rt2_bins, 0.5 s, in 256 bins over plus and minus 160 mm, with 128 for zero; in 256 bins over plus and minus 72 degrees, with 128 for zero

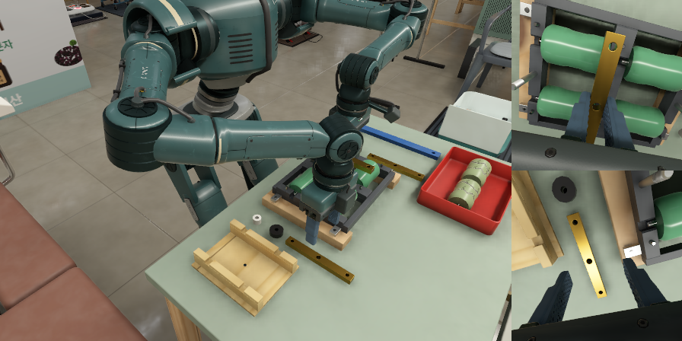R 461 -194 83, 0 0 -100, 6 100 0, 63. L 384 10 108, 0 1 -100, 1 -100 -1, 18. Base. Camera 672 -632 600, -52 59 -62, 75 66 -1

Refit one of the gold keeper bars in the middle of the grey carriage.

0 133 116 101 128 128 133 109 127 114 115 128 128 128 225 128 128 128
